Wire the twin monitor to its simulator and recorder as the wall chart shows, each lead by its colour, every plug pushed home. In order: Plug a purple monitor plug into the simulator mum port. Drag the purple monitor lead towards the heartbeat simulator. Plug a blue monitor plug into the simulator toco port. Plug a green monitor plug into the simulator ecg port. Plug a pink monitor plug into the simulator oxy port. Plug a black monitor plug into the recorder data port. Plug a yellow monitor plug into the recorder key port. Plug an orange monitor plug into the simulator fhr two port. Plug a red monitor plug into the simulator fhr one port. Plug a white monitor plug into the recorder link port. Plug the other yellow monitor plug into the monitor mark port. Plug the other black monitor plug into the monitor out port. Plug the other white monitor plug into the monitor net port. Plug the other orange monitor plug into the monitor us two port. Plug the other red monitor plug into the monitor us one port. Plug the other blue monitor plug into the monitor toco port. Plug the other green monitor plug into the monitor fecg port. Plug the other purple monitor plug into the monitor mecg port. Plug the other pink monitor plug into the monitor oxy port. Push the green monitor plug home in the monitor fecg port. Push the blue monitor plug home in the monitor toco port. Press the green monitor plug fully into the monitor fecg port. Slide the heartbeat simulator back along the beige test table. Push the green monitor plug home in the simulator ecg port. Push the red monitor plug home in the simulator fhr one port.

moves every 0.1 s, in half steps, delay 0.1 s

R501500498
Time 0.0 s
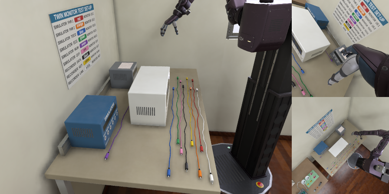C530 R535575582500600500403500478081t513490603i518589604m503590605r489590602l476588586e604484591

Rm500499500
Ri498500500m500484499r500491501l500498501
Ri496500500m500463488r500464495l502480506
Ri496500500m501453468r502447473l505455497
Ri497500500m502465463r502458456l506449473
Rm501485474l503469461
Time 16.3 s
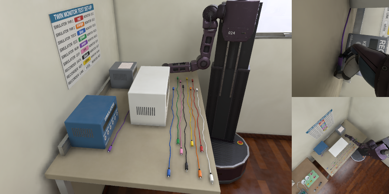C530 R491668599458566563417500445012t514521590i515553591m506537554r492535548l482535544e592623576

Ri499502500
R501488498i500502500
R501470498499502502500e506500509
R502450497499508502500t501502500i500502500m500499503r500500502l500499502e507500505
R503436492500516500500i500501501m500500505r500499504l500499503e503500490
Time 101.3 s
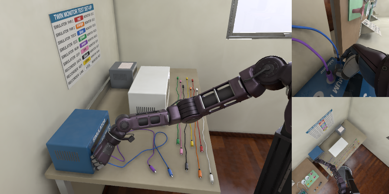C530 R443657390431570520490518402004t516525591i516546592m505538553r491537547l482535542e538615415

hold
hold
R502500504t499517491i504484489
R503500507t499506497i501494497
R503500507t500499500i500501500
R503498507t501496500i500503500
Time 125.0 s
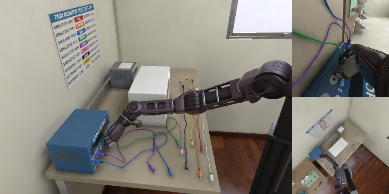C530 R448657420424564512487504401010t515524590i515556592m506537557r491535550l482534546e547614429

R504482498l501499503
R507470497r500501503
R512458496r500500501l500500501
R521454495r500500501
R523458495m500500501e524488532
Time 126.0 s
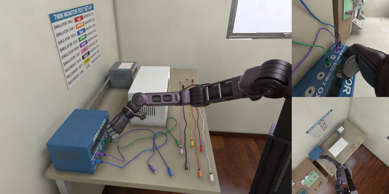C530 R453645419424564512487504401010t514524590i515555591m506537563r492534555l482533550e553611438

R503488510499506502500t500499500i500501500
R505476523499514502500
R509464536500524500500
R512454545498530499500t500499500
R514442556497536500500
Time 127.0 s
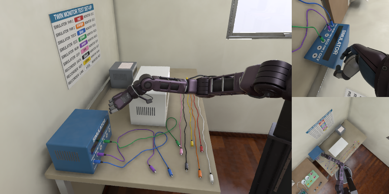C530 R458623445439565546441502419012t514523590i515556591m506537563r492534555l482533550e562604448

R509444556500536500500
R509454546500530500500
R506466533500524500500
R504474522500518500500
R503486510
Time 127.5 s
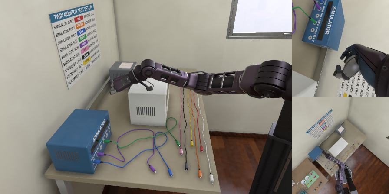C530 R460611458454565560421500439012t514523590i515556591m506537563r492534555l482533550e560602449

R502494501
hold
hold
B500500499
B498496492
B494490479
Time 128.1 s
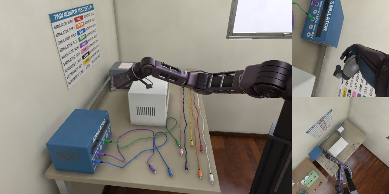C530 R461609461456565562419501441012t514523590i515556591m506537563r492534555l482533550e560602450

B490483465
B486477451
B483472439
B480469431
B478467426
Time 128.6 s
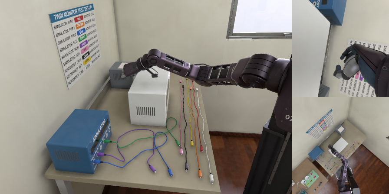C530 R475610506468565569409501458012t514523590i515556591m506537563r492534555l482533550e571602477

B478467426
B479468428
B480470434
B483473441
B486478452
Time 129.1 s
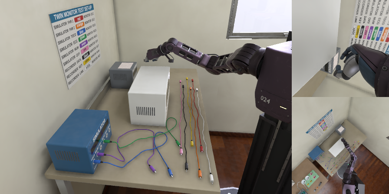C530 R508610562486565575402501481012t514523590i515556591m506537563r492534555l482533550e593602509

B491485466
B495492482
hold
hold
hold
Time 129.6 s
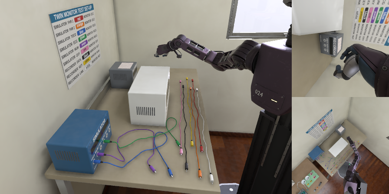C530 R519609574491565575401501488012t514523590i515556591m506537563r492534555l482533550e600602516

hold
hold
hold
hold
R510510503500502500500
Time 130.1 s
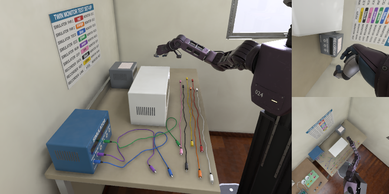C530 R518610574491565575401501488012t514523590i515556591m506537563r492534555l482533550e600602516

R525526510500506500500
R540542516500508500500
R551552521500510500500
R562564527500512500500
R573574532500514500500
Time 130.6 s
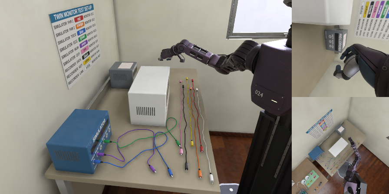C530 R529621579497565576400501495012t514523590i515556591m506537563r492534555l482533550e607607512

R579582534500516500500
R581582535500516500500
R576580534500516500500
R573574532500514500500
R562564527500512500500
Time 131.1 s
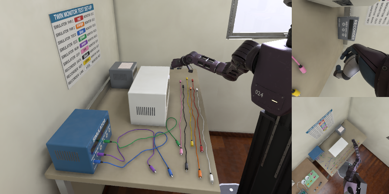C530 R550642589507566575400500509012t514523590i515556591m506537563r492534555l482533550e615614507

R551552521500512500500
R536538515
R525526510503506500500
R512512504
R504504498500502500500
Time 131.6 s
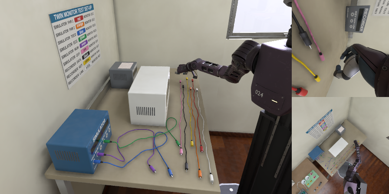C530 R559652594512565575401500516012t514523590i515556591m506537563r492534555l482533550e616616505

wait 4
R498496496
hold
hold
hold
R496512499
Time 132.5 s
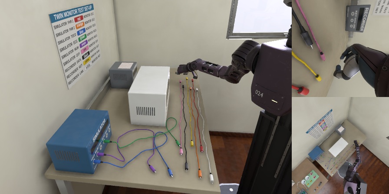C530 R559652593512566574401500516012t514523590i515556591m506537563r492534555l482533550e616616505

R493528500500498500500
R491544499500496500500
R493552500
R496548499501498498500
R497540498
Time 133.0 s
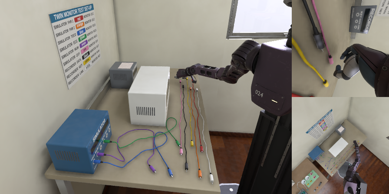C530 R558662594511566575401500514012t514523590i515556591m506537563r492534555l482533550e612617505

R498532496
R498524496
R498514496
hold
hold
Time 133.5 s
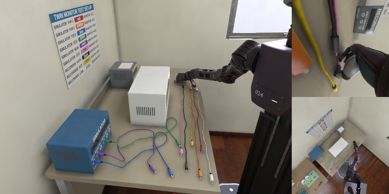C530 R557668594511565575401500514012t514522590i515556591m506537563r492534555l482533550e609617506

hold
Ri499500500
Rt500505500i500495500
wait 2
Ri501495500
hold
Rt500497500i500497500
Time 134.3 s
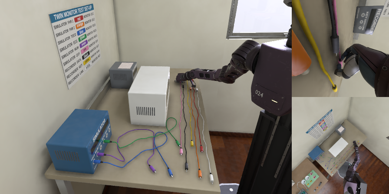C530 R557668594511565575401500514004t514527590i515551592m506537563r492534555l482533550e609617506

Rt501505497i501494496m500500499r500500499l500500499
Rt502513493i502488492m500500497r500500498l500500498
Rt503519489i504484489r500500497l501500498
Rt502516491i501486491m500500497l501500498
R501496496t503517491i499485490m500500497r500500498l501501498
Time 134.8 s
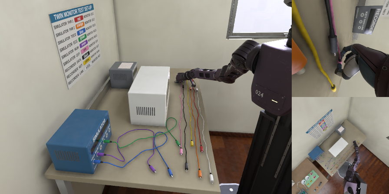C530 R557668594510565575401500514002t513528589i518549591m506537560r492534553l482533548e609617506

R498474499i502484489r500500498
R500448497500498500500t504515491i503485490m500500497r500500498l500500498
R502426494t504511494i502489493r500500498l500500498e527492500
R508410486501494498500t503506497i501493496m500500497r500500498e539486501
R513398478501490496500t501507496r500501498l500500498
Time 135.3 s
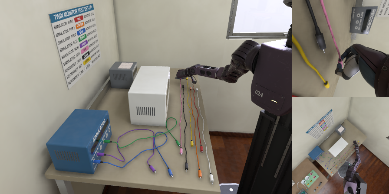C530 R558657594510566575401500513003t515528590i515549591m506537556r492533550l482534545e616615505

R515388472501484496500t500510495i502491495m500500498r500501498
R518382468499482494500t500512493i502489493m500501498l500501499e551464507
R519384467499482494500t501514492i503487492r500501499l500501499e528486498
R520388468499482494500t502515491i501486490e511496498
R518400471499484494500t503516491i500484489r500501499l500501499e503494502
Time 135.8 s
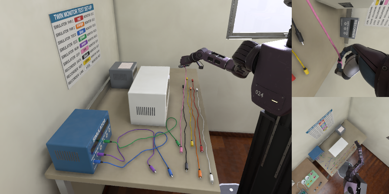C530 R563628587502565576400505499003t514528589i517549591m506538553r492535548l482535543e627609506

R515418476498486496500e497492508
R511436481500488497500t503519489i504482488r499501499e499486509
R506452485500492497500
R503468490501496498500t503518490i503483489
R499484494500498500500t502513494i503487493
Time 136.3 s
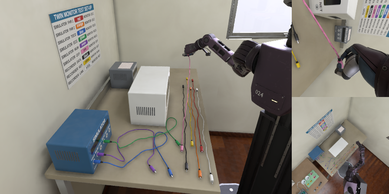C530 R566611582497566575401508488002t515528590i515548591m506538552r491536546l481535542e628606507

Rt502509496i502491495
hold
R500500497
Rt501509496
hold
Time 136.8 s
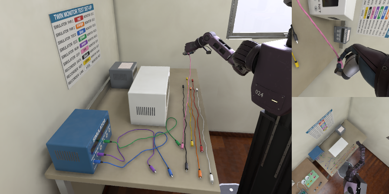C530 R566610582496566575401508488003t515528590i517548592m506538552r491536546l481535542e628606508

R500500497
hold
R500500497
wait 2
B501502503
B503506513
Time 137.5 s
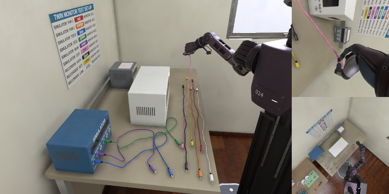C530 R566610582496566575401508488003t515528590i517548592m506538552r491536546l481535542e628606507

R499498494 B507513528
B510520543
B513526555
B515530565
B516534571
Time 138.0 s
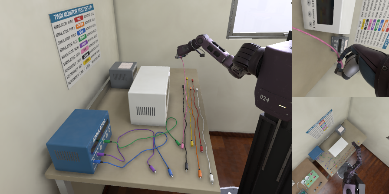C530 R543610560485566574404508474003t515528590i517548592m506538552r491536546l481535542e612606493

B516535574
B516535574
B516533571
B515530564
B513526555
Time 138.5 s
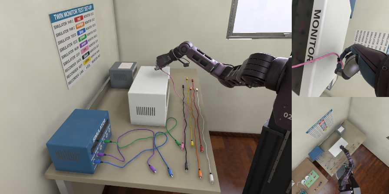C530 R508610512467566567414508450002t515528590i517548592m506538552r491536546l481535542e593606466

B510520543
B507514529
B503506514
hold
hold
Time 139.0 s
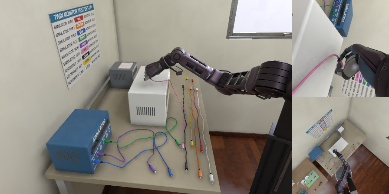C530 R497610488459566563420508440002t514528590i517548592m506538552r491536546l481535542e588606455

hold
Rt503509497
hold
hold
hold
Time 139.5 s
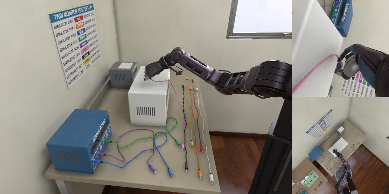C530 R497610489459566563420508440003t515528590i517548592m506538552r491536546l481535542e588606455

hold
hold
hold
hold
hold
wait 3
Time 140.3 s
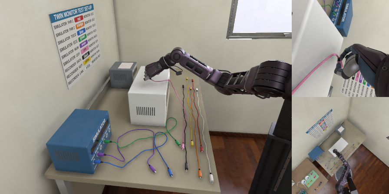C530 R497610489459566563420508440003t516528590i517548592m506538552r491536546l481535542e588606455

R480500498
R455504498
R429508496501500498500
R410510495t502510495i501489493
R390510496501498498500t502512494i501488492
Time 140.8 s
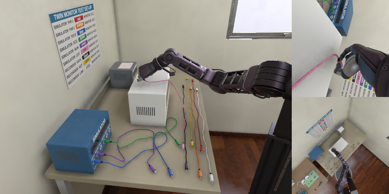C530 R484612489460566563420509440003t516528590i516548592m506538552r491536546l481535542e577603455

R378512492t502514493i502486491
R370514486504496498500t501517491i503485490
R371514475504494498500t502518489i504483488
R390518451505488496500t502520488i504482486
R416518428506482495500
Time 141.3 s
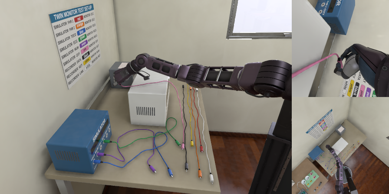C530 R452617484458566562424512436002t517528590i515548591m506538552r491536546l481535542e547590445

R467518415507476493500i504482487
R515516410506474495500t501520488
R545526409506472495500
R554542403505470493500
R552566402506466492500
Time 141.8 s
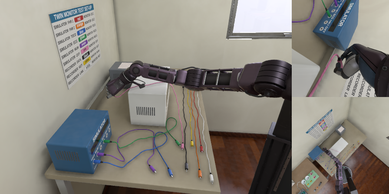C530 R454623462448565556441521422002t517528590i516548591m506538552r491536546l481535542e553598446

R546590410507460493500
R541600421507456493500
R534600428508450496500
R521590439508452496500t502516491i503487492
R500578458505464496500
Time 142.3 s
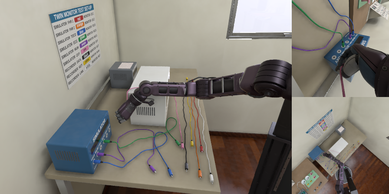C530 R463646442433564538477530407000t515534588i517542588m506538552r491536546l481535542e561609445

R481564474502480497500t502516490i503486491
R472548488500492500500t503518489i504485489
R479530495500498500500t503519488
Ri504484488
Rt503520487i504484487
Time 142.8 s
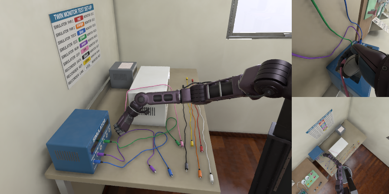C530 R458657439430564531487531406000t515534590i516541590m506538552r491536546l481535542e555610440

R501500498
hold
hold
R501498498500500500500
Ri504483486
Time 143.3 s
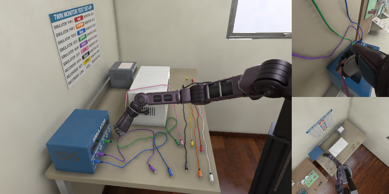C530 R458657440430564531486531406000t515534590i516541591m506538552r491536546l481535542e555610440

hold
R501500496
Rt503520486
Rt502517489i503486489
hold
